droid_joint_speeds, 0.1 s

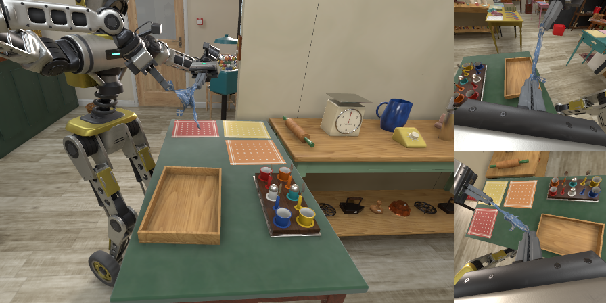R joints 133 57 -116 124 -65 49 9, 401 -102 368, 30 55 -78, 81 -58 -11, 2. L joints 39 61 -31 126 106 -55 -37, 390 103 324, 21 -86 -46, -98 -17 -13, 2. Torso joints 428. Base. Camera 909 -700 543, -38 80 -46, 89 45 4

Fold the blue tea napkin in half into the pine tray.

[-0.11, 0.06, 0.03, 0.00, 0.03, -0.05, -0.29, 1.00, 0.13, 0.00, 0.00, -0.03, 0.04, -0.14, 0.13, 1.00, 0.000, 0.000, 0.000, 0.00]
